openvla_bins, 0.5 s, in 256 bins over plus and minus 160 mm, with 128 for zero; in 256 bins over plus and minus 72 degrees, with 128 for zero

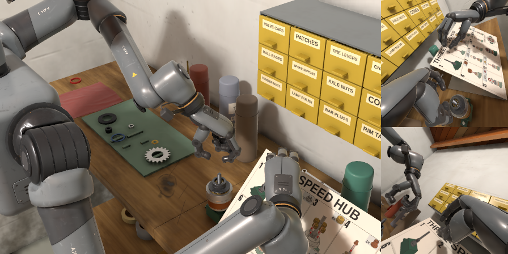R 182 94 1033, 19 2 98, 4 -100 1, 12, tips 17 32 124, 25 61 124, 6 61 124, -14 61 121. L 63 78 1164, 2 87 49, -99 -6 15, 14, tips 18 -25 107, 26 -67 109, 6 -44 75, -13 -40 66. Base. Camera 1780, -5 -84 -54

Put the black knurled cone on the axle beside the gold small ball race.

128 128 128 128 128 128 33 128 128 128 128 128 128 128 128 128 128 128 128 128 125 126 133 130 125 36 128 128 128 128 128 128 128 128 128 128 128 128 128 128 128
